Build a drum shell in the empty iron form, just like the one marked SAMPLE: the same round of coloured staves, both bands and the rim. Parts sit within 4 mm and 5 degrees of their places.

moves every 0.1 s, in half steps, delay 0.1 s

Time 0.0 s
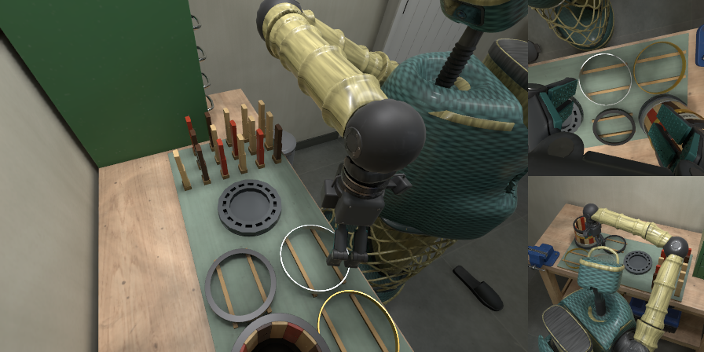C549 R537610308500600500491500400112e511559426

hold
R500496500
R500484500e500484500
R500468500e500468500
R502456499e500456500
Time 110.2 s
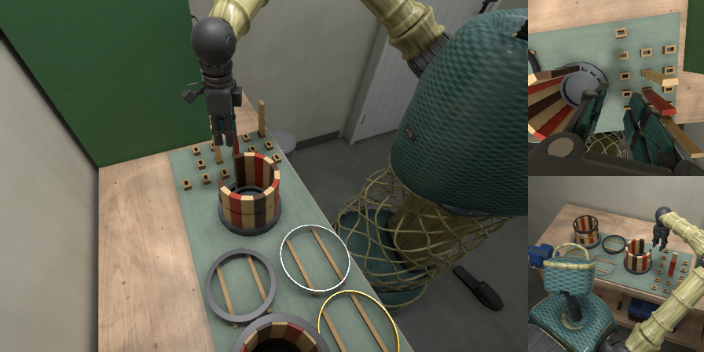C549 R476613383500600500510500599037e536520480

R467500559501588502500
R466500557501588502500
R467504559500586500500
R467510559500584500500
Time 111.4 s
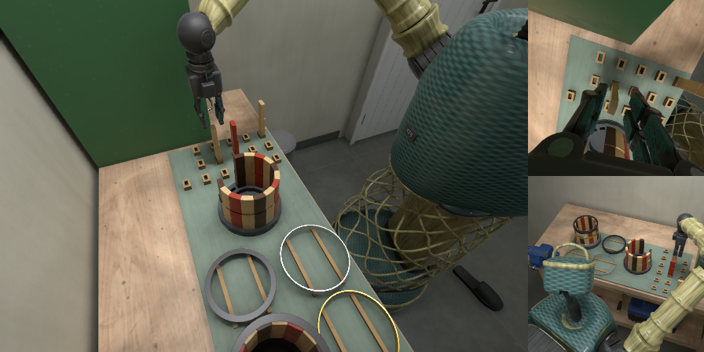C549 R463618407500600500592500539037e542513483

R501512497
R502524496498500501492
R503532498
R501530502
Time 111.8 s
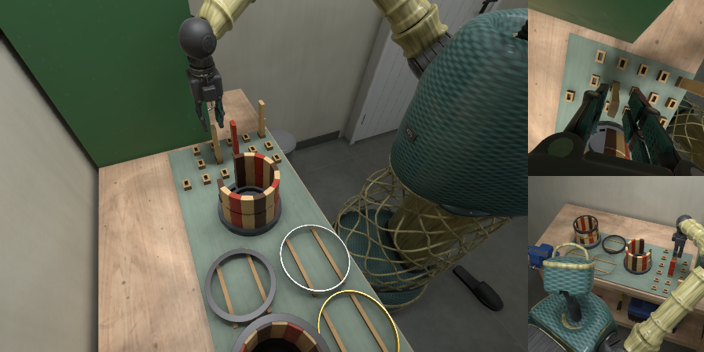C549 R463622406500600500592500539029e541514483

R500524500
R500514500500500500478
R500506500
hold
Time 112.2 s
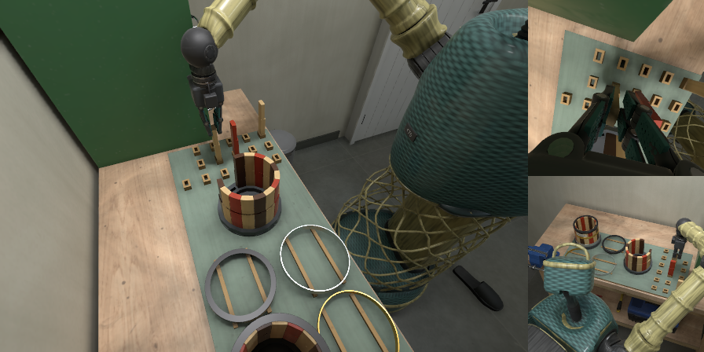C549 R463626406500600500592500539013e540515483

hold
R500498500
R500480500
R501458497501498502500
R504436486501486502500
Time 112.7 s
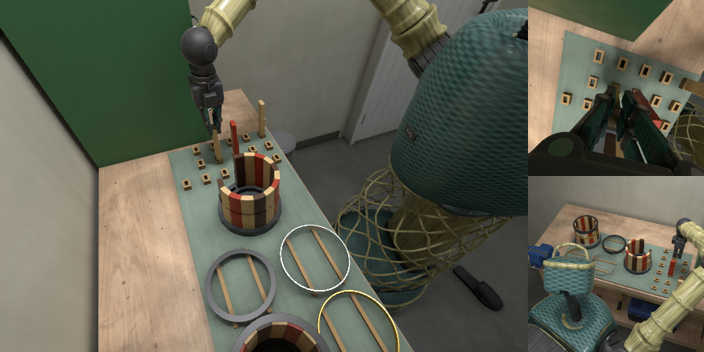C549 R463625407500600499592500539013e540515483

R505432474500470500500
R505446458502446499500
R506470448502426499500
R508486439502416499500
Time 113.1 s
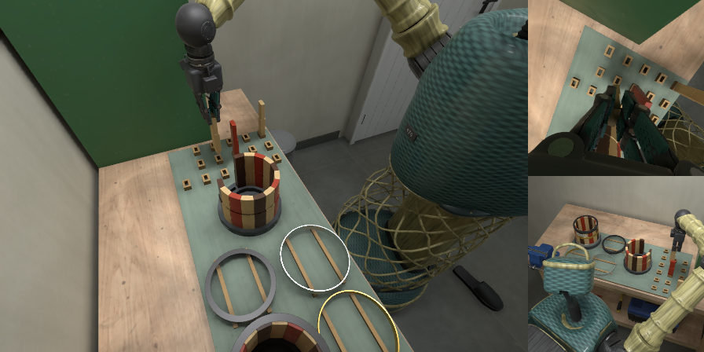C549 R464612401499600500581500559013e542513483

R510492438499414498500
R510496438500414500500
R508500439500412500500
R509502437500412500500
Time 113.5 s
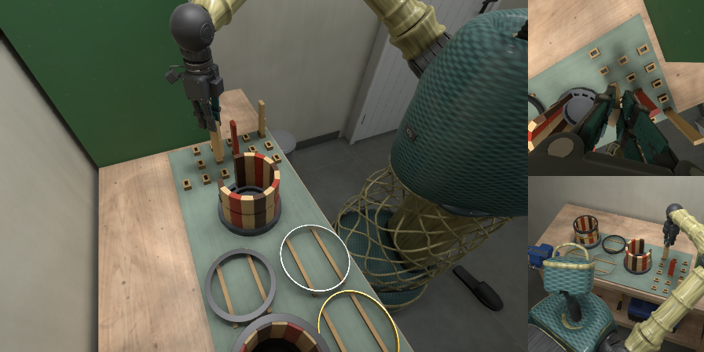C549 R465610390500600500537500593013e536519480

R509502437499414498500
R513506439500414500500
R517510441498416501500
R525520448498426501500
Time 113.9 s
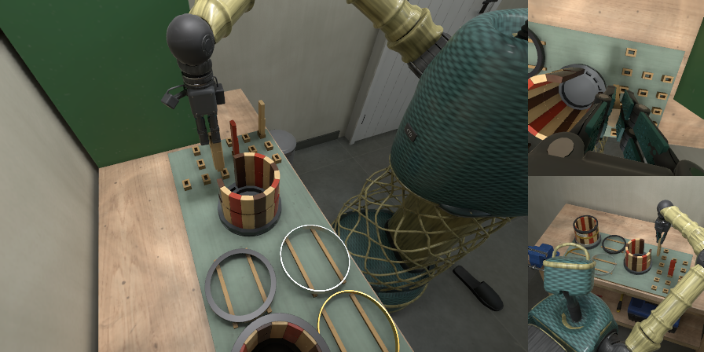C549 R468610375500600501465499594013e530527475

R534532455500442500500
R535538472500466500500
R531534489
R518518499
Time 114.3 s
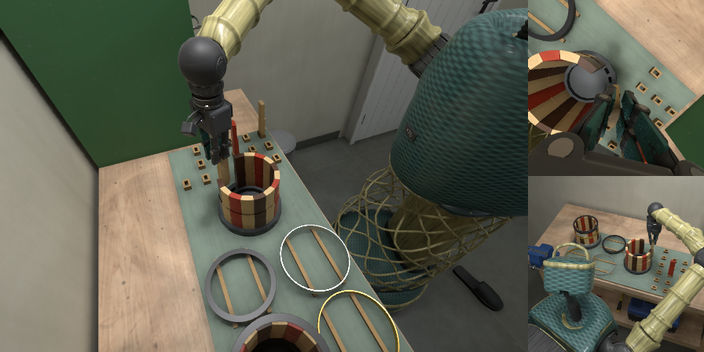C549 R474617366499600501429499570013e526532471

R505506501
hold
hold
hold
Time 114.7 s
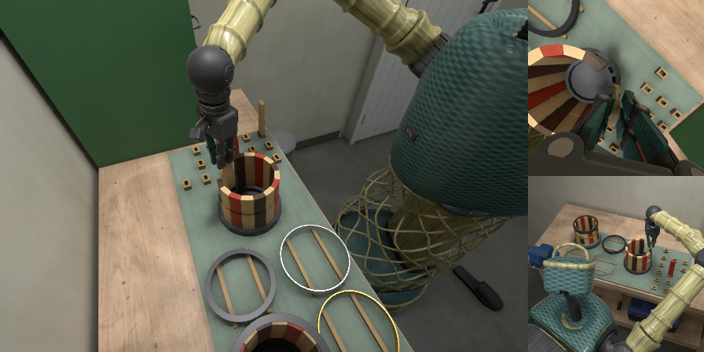C549 R476619366500600500429500570013e526533472

R505500501
R509502504
R509502504
R508502502
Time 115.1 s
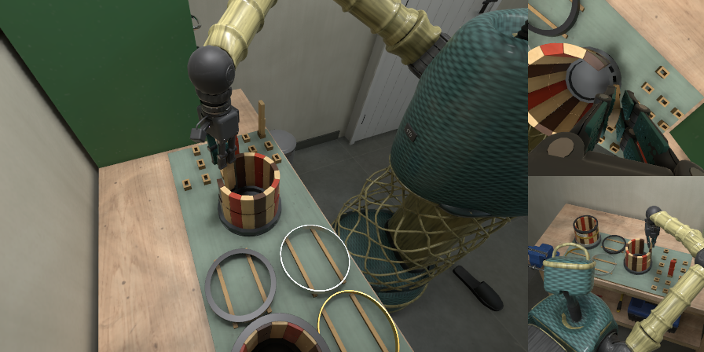C549 R477619366499600500429500570013e526533472

R504502500
R502504499
R500506500
R500508500
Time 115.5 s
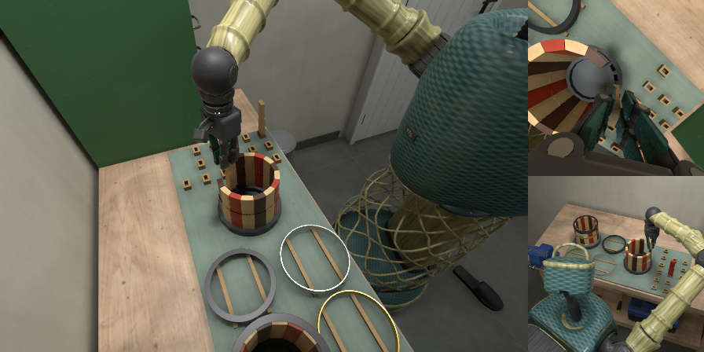C549 R478620366500600500429500570013e526533473

R500510500
R500510500
R502510499
R502510499
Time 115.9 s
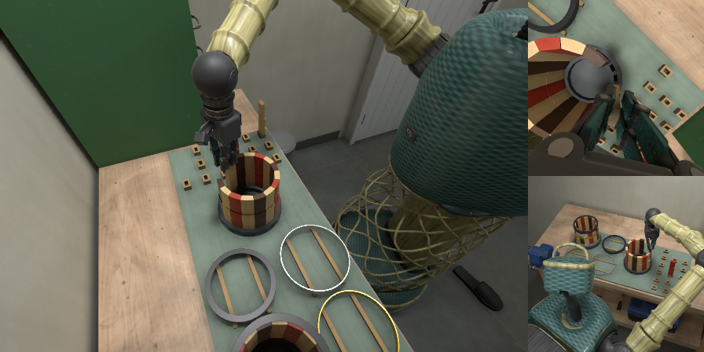C549 R478622367500600500429500570013e526534473

R500510500
R500510500
R500508500
R502506499
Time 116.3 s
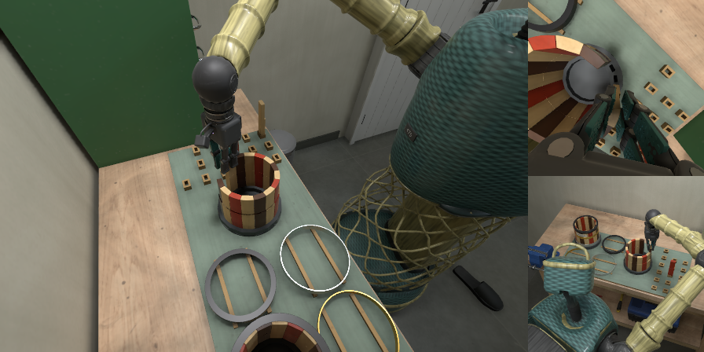C549 R478625367500600500429500570013e525534472

hold
R500500500
R500500500
hold
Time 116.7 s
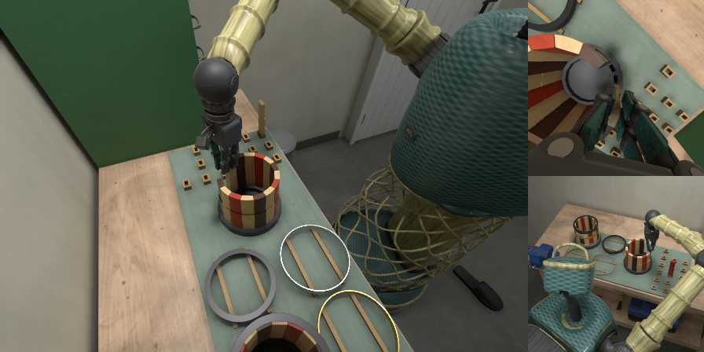C549 R478625367499600500429499570013e525535472

hold
hold
hold
R500500500500500500514
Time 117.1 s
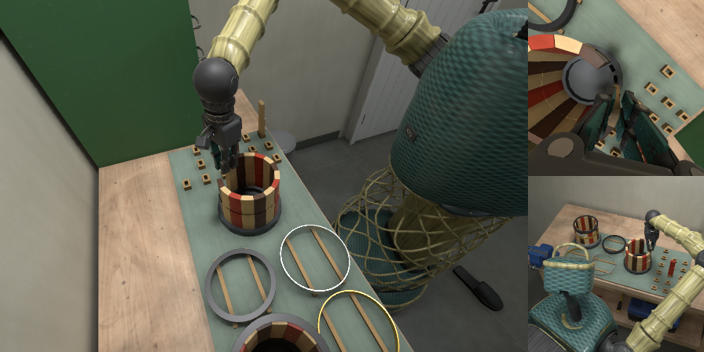C549 R478625367500600500429500570013e525535472

hold
hold
hold
R502498499500500500510
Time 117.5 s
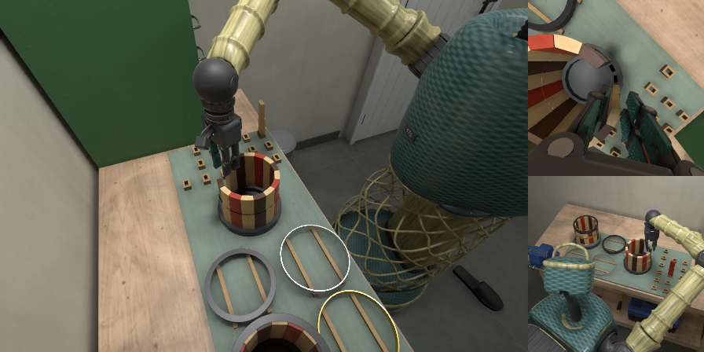C549 R478625367500600500429500570027e525535472

R502478499
R501446502
R501436518500518500500
R501450541500544500500
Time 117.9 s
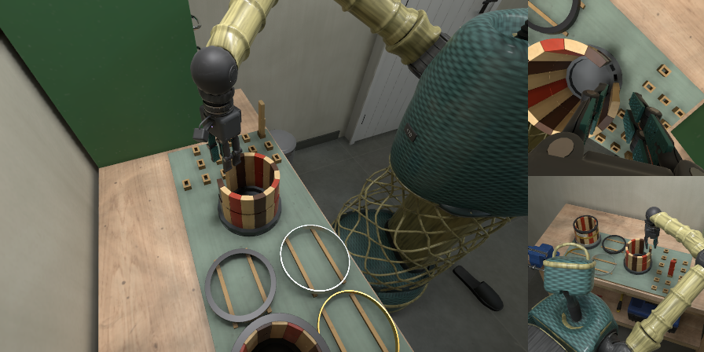C549 R478618367500600500430500571037e526532473

R501472557500566500500
R501486560500580500500
R501496557500586500500
R502498555499588498500
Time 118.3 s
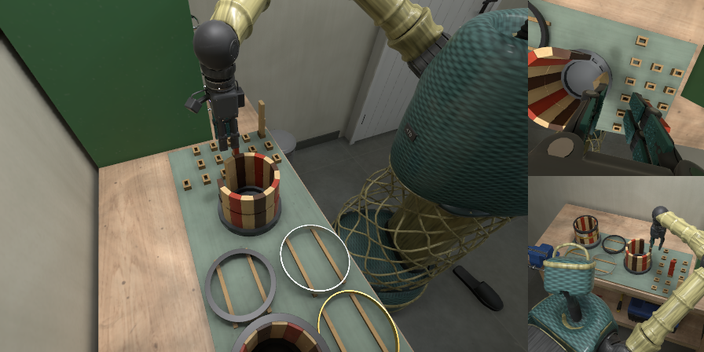C549 R478613379499600500474500597037e533524480

R503500556499590498500
R501500557500590500500
R501500557502588499500
R501500557502588499500
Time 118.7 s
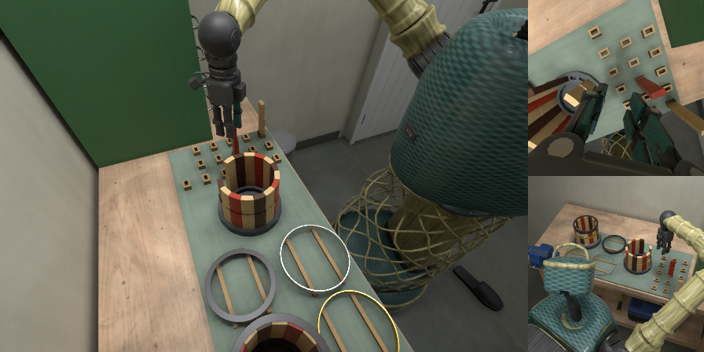C549 R479613391500600500540500592037e540516486

R501504557500588500500e541456506
R502508559500588500500e540458504
R504516554500568500500
R500528544500538500500
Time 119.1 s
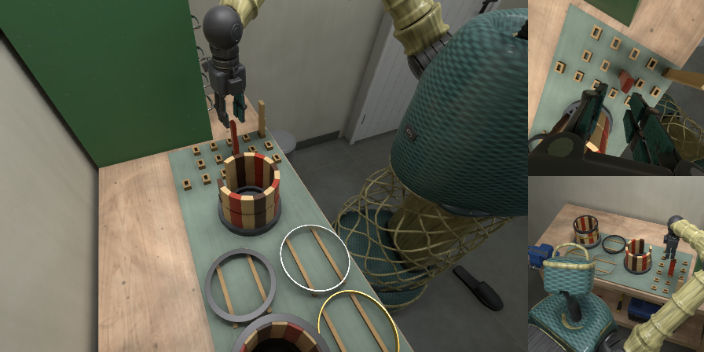C549 R479614404500600500587500549037e548508488

R500528528502514499500
R500514512502504499500
hold
hold
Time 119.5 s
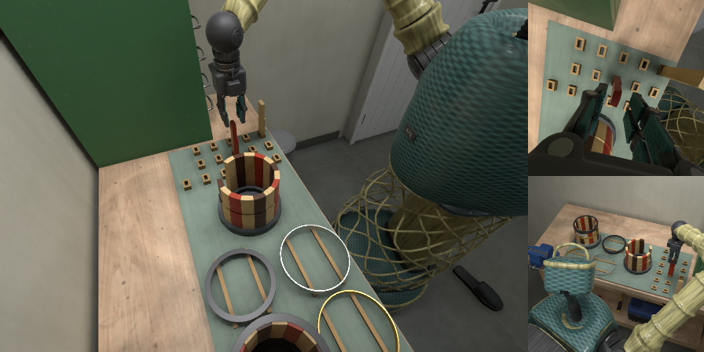C549 R479619409500600500592500539037e550507490

R500500500
R498508501
R500514500501500502492
R500518500
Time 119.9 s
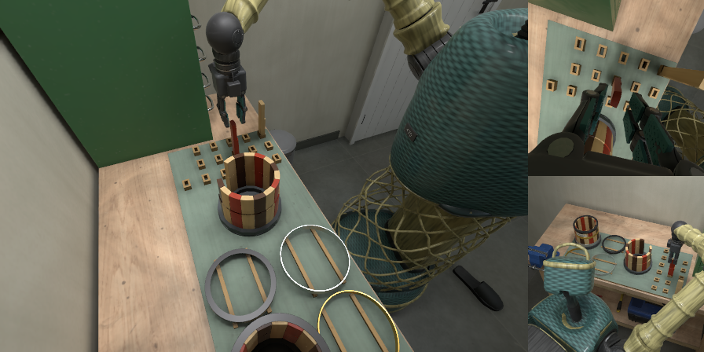C549 R479619409500600500592500539037e549507490

R500516500
R500514500
R502508499500500500478
R502504499
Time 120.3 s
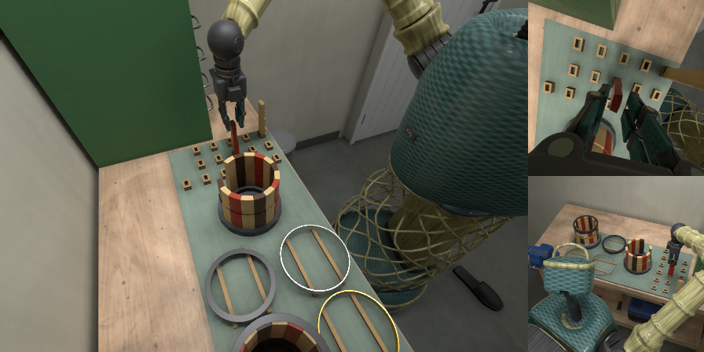C549 R479623409500600500592500539026e548508489

hold
hold
R500496500
R500478500
R500454496500498500500
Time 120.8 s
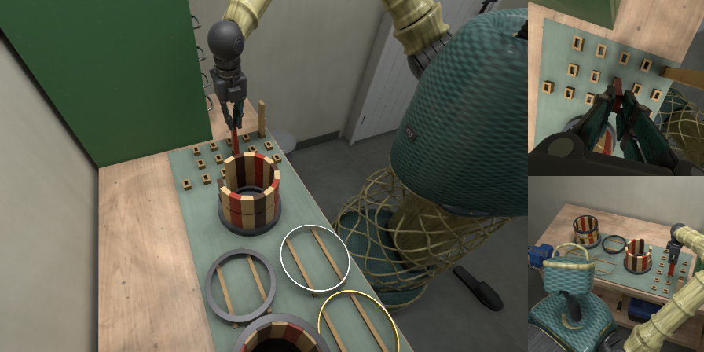C549 R479623409500600500592500539013e548508489

R496434481500486500500
R489430465500470500500
R481448448502444499500
R477472437502422499500
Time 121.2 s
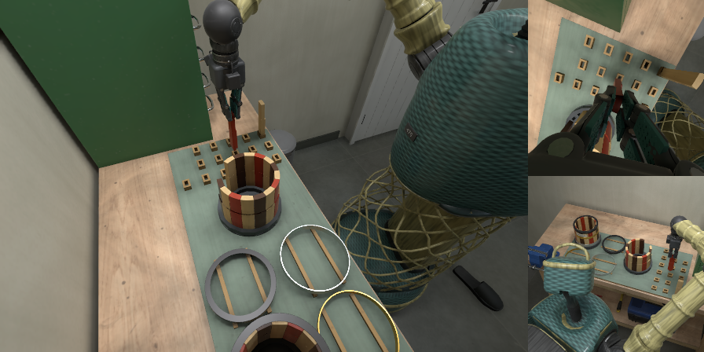C549 R478610405500600500587500549013e550506489

R475490431500412500500
R475496431500408500500
R478498432500410500500
R478500432500410500500
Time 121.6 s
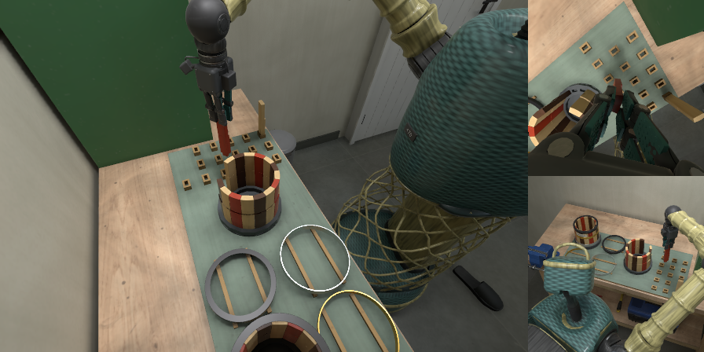C549 R473606391500600501542499591013e541514484

R475502431498410501500
R475502431500410500500
R478502432500410500500
R480502431500410500500
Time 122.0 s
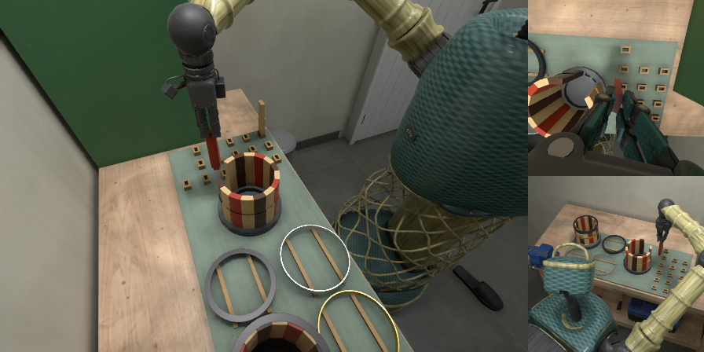C549 R467606377500600501476499597013e531525475

R485506432500410500500
R496514438500412500500
R525528460498424501500
R551538488498444501500
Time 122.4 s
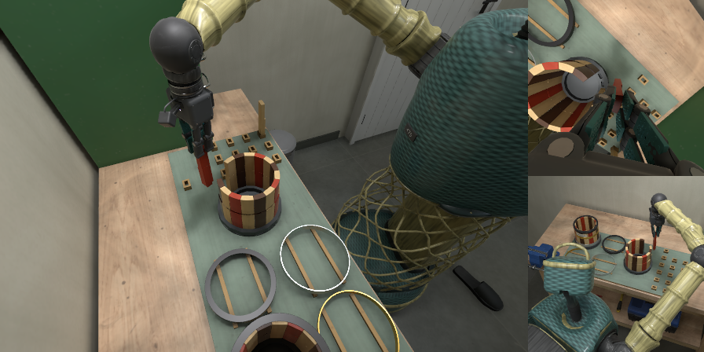C549 R464608362500600501421499561013e524535465

R554534510500468500500
R542526512
R524516505
hold
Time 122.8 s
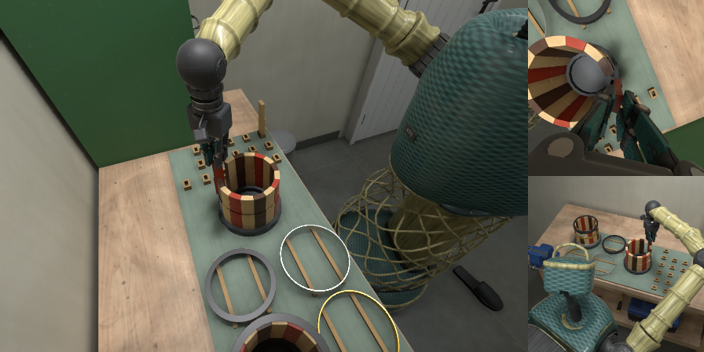C549 R474615362499600501407499537013e524537470

hold
R501498502
hold
R505498501
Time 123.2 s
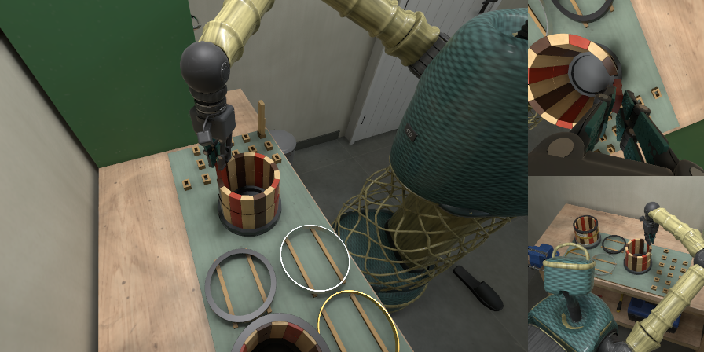C549 R475616362500600501407499537013e524537470

R509498504
R508500505
R503502501
R502506499
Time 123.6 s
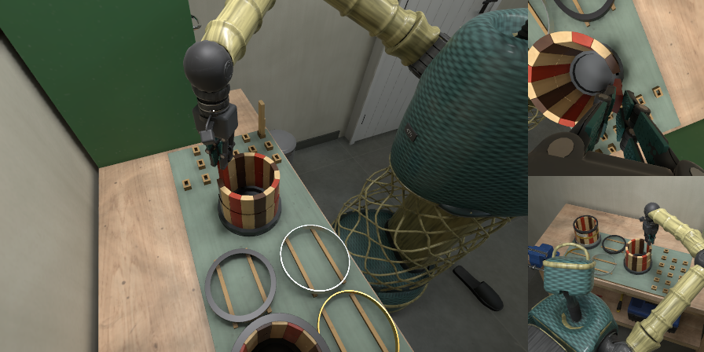C549 R476616363500600501407499537013e524537471

R502508499
R500508500
R500508500
R500508500
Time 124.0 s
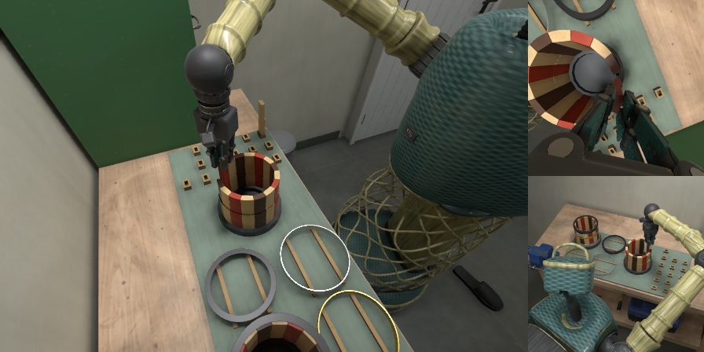C549 R476617363500600501407499537013e524537471

R500506500
R500504500
hold
hold
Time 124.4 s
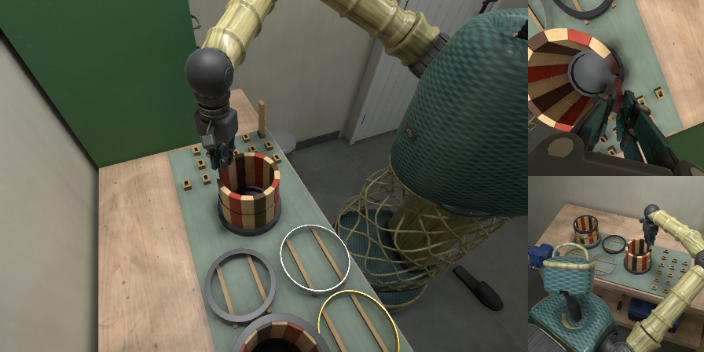C549 R476619363500600501407500537013e523538471

hold
hold
R502498499
R503498501
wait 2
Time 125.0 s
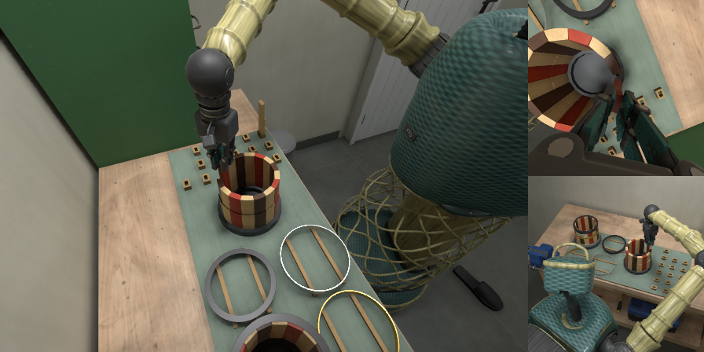C549 R476619363499600501407499537013e523538471

hold
R500500500500500500514
hold
hold
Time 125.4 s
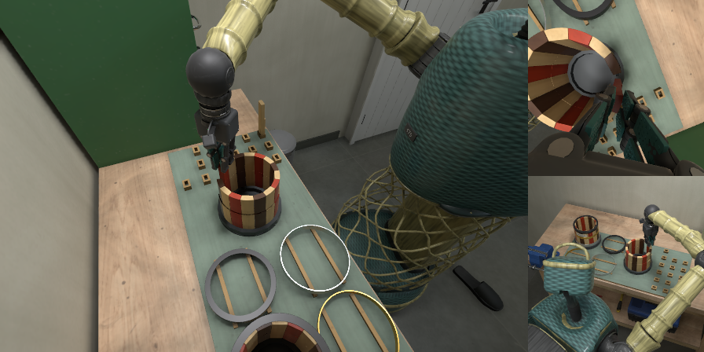C549 R476619363499600500407499537018e523538471

hold
R502494503502500499510
R508474518
R513458539500506500500
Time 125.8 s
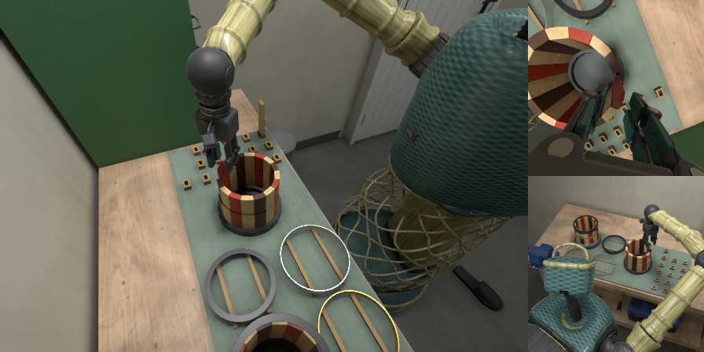C549 R477618364500600501407499537037e524537472

R523464566498524501500
R527482584500544500500
R527496584499564498500
R524498576499578498500
